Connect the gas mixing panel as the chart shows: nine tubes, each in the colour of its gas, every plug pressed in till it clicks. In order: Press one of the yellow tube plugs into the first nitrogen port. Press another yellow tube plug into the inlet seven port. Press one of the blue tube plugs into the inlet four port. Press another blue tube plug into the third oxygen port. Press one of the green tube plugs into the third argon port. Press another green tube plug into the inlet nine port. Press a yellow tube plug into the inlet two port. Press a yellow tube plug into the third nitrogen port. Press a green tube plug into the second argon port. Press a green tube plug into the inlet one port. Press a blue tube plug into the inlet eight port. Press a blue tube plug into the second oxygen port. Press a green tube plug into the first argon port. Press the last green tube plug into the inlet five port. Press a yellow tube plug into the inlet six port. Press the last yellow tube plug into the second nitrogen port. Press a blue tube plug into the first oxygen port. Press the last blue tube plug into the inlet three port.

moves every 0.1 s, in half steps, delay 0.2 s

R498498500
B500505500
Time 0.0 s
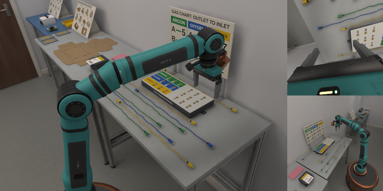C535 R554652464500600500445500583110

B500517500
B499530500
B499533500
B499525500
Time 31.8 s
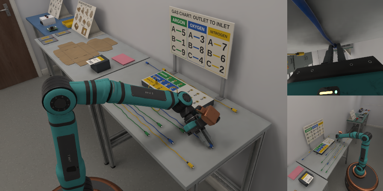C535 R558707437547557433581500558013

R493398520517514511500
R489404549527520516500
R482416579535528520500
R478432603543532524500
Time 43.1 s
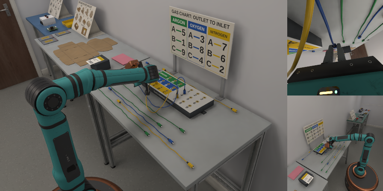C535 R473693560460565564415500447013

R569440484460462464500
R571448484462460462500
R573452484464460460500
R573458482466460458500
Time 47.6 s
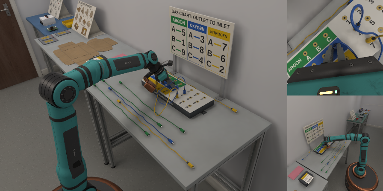C535 R528697548559581505509500400013

hold
hold
R498492498
R498468498500502502500
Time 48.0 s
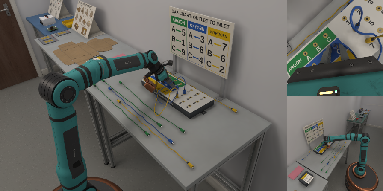C535 R528696548558581505509500400026

R498438498500504506500
R494410500501508510500
R484398505499512518500
R455406517500520530500
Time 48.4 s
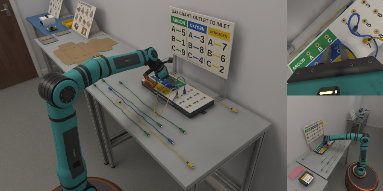C535 R528691548557582504507500400026

R422424533501528544500
R386448547503536556500
R365470556506542564500
R355488560512544567500
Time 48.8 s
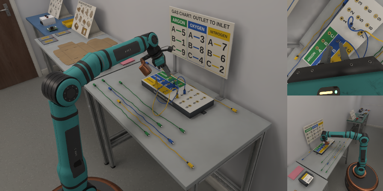C535 R520676551541591498495501400026

R351496563516544569500
R351504563520544569500
R353508562524544567500
R355516562528544565500
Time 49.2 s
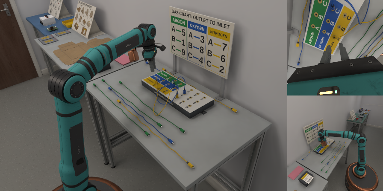C535 R497674562505600499470501405026

R355522562534544562500
R357530560537544560500
R359534560541544558500
R363540558543544556500
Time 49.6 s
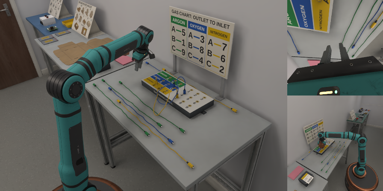C535 R473678573472594518447501415026

R369542556545544552500
R396556544545540544500
R427566528540534536500
R465566512529526524500
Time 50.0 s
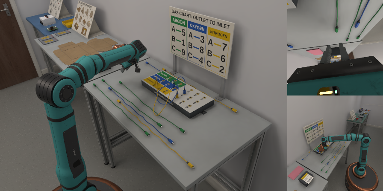C535 R451684583454575548428500431026

R486556503521518517500
R496534498
hold
hold
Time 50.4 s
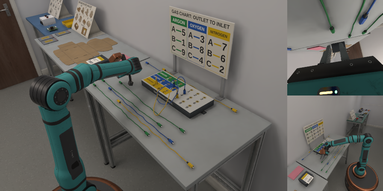C535 R444695586453559566419500442026

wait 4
R500498496
hold
hold
R500516496
R498534498500498500500
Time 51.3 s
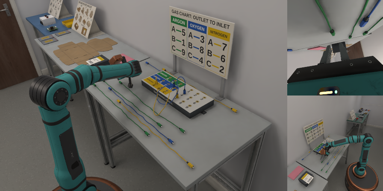C535 R444696586453558567418500443026

R498548498
R498548500
R498542498500498500500
R500532498
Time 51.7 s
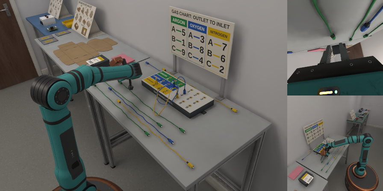C535 R444701586453558567419500442026

R500518498
hold
hold
R500498496500500500474
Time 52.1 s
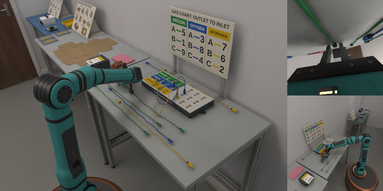C535 R444707586452557566419500441026

hold
hold
hold
hold
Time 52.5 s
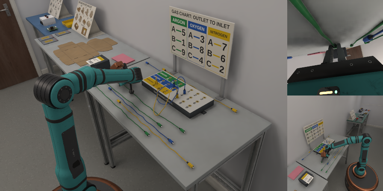C535 R444707586452557566419500441013

hold
R500468498498500498500
R500438498494500494500
R508408496489498491500
R522398491483498487500
R555404481475496481500
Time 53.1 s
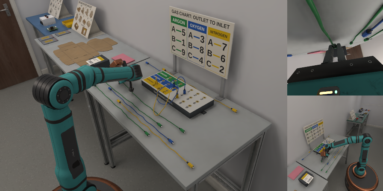C535 R444702586453560565419500441013

R590414471466496474500
R618426463460494468500
R632436458456494464500
R638444456454496465500
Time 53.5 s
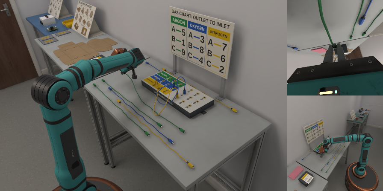C535 R454687583459573554420500439013

R642448454454496463500
R644456454454496461500
R646462454454494461500
R648470454452494459500
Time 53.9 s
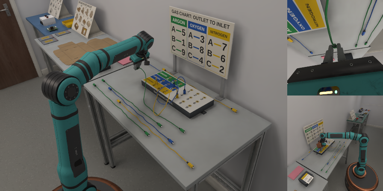C535 R476678576474591532422500437013

R649476451452494459500
R651484451452494459500
R651490451454494459500
R651498451453494457500
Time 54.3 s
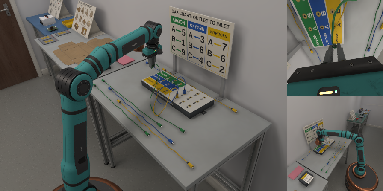C535 R501673568495600506425500434013

R649504451453492457500
R638524454455492456500
R620546461458494458500
R581570473466494466500
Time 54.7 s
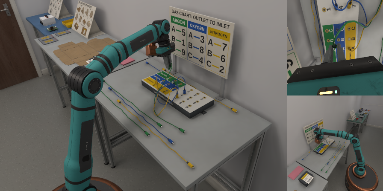C535 R526673561519596480427500432013

R543582486477496475500
R516576493485496485500
R502560496491498490500
R500536496
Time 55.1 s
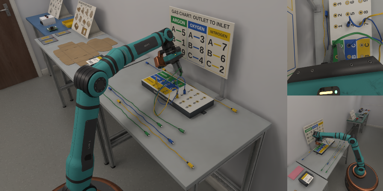C535 R539684556536586463429500430013

R498518498498498498500
hold
hold
hold
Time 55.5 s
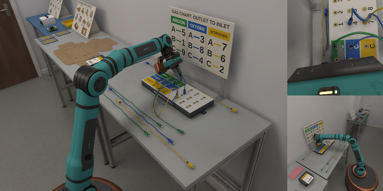C535 R539690556539583461429500429013

hold
R502506496
R502516496
R502522496
R500524498
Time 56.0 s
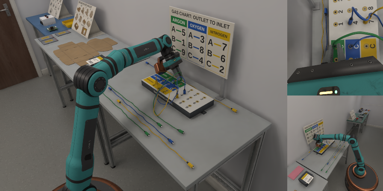C535 R539691556539583461430500429013

R500522498
R500522498
R500522498
R500522498
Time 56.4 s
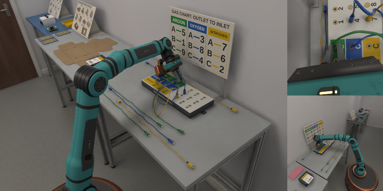C535 R540695556540583461430500429013

R500522498
hold
hold
R500504496
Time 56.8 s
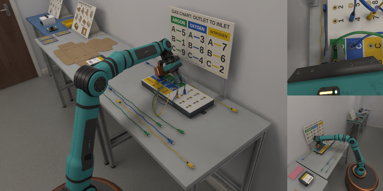C535 R539697556540583461430501429013

R500494496
hold
R500492496
hold
hold
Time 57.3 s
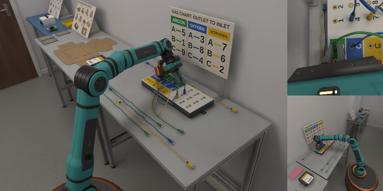C535 R540697556539583461430500429013

R500492496500500500513
hold
hold
hold
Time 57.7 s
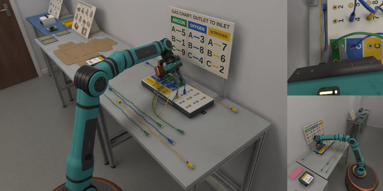C535 R540696556539584461430500429026

R500484500500504500500
R500454498502510502500
R498422496506518506500
R498400492511526509500
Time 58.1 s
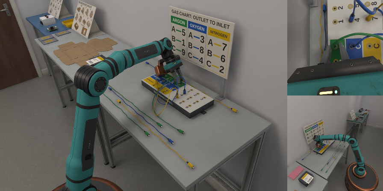C535 R540695556538584461429500430026

R497400476517540511500
R493416452525558515500
R492440428531572516500
R489464410537580516500
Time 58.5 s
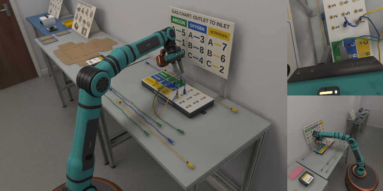C535 R539680555528588461418501443026

R489482404539584512500
R488490401543584508500
R488492401542584504500
R488492401544584497500
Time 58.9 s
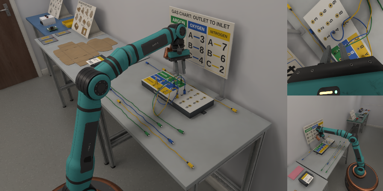C535 R538674541505596474401501485026

R488496401542584492500
R488498399541586486500
R490502398539584482500
R490504398537584476500
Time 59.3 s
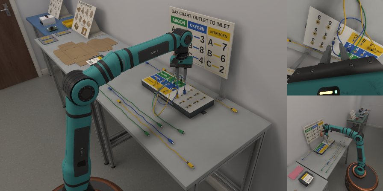C535 R536674524500600497406501534026

R490508398532584472500
R488512397528584468500
R488514395524584465500
R488518395520584461500
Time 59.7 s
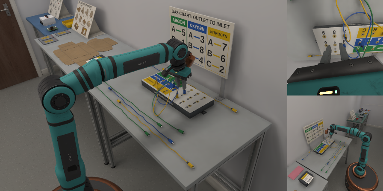C535 R534675508516598514433500575026

R488520395514584459500
R486524397510584457500
R486524397503584456500
R486526395497584456500
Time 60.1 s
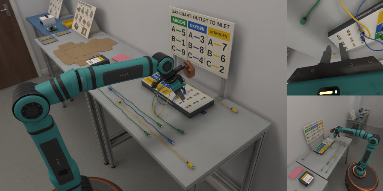C535 R532679490543590511477500597026

R484526397492584456500
R484528399488584457500
R487536413484582459500
R490552436480576463500
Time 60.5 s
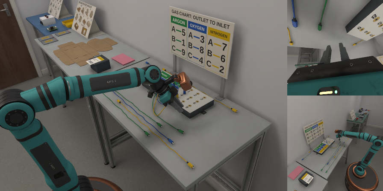C535 R530684473562577484526500597026

R494558464480564471500
R497552484483546479500
R498534494487530487500
hold
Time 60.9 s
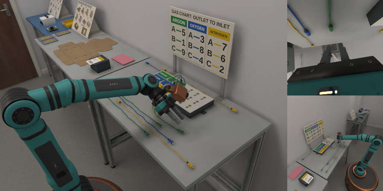C535 R528692462562562452563499578026

hold
hold
R498498500
hold
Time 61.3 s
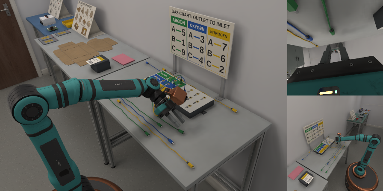C535 R528696462559557443570499572026

hold
hold
R498498500
R498500502
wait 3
R498516498
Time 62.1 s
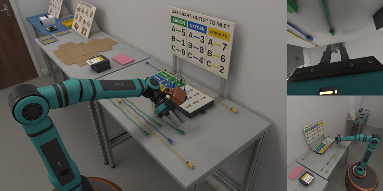C535 R528696462559557443570500572026

R498534498
R498548498
R500548498
R498540498
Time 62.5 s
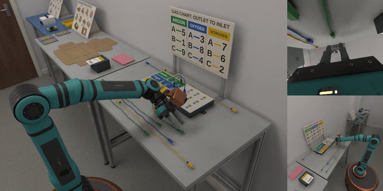C535 R528699462559557443570500572026

R498532498
R498518498
hold
hold
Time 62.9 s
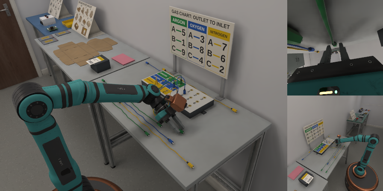C535 R528706462559557443570500572026

R498498500500498500474
R498498500
hold
hold
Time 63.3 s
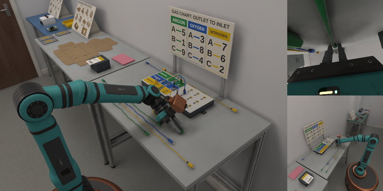C535 R528707462559557443569500572014

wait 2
R498470498502502504500
R498442500504504506500
R500412502511506511500
R505400510517508515500
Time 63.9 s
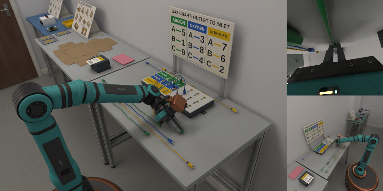C535 R528705462559558444569500572013

R511402523525512525500
R516410537534516532500
R521424547540518536500
R523434555544520538500
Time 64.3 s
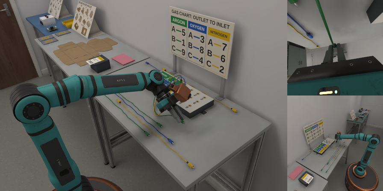C535 R529690464549569447573500568013

R523442557548520537500
R523448557548520537500
R523456557550520535500
R523462557550520533500
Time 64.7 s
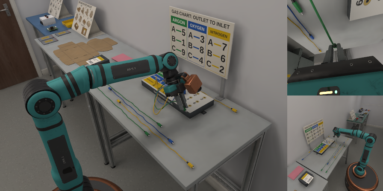C535 R533679473527589464581500559013

R523470559552522531500
R523478559554522531500
R521486559556522529500
R521494559556520527500
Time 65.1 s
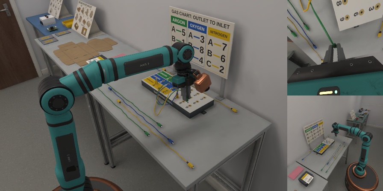C535 R537673483506599489587500549013

R521500557556520525500
R523508557555522523500
R521526553555522521500
R519550547553520519500
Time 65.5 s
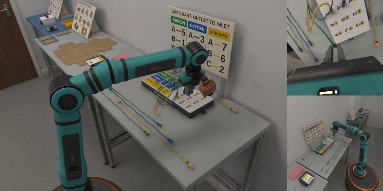C535 R541673493491597521592500539013

R510570531543516516500
R503580516533512510500
R498574506520508505500
R498558500512506503500
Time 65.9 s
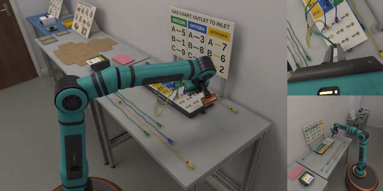C535 R545681500485586548596500529013

R498534500
hold
hold
hold
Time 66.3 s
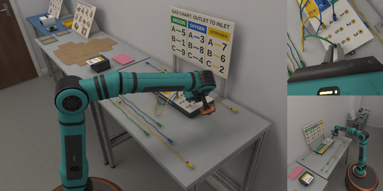C535 R545690501485582555597500526013

hold
R496508502
R496518502
R496524502
R496524502
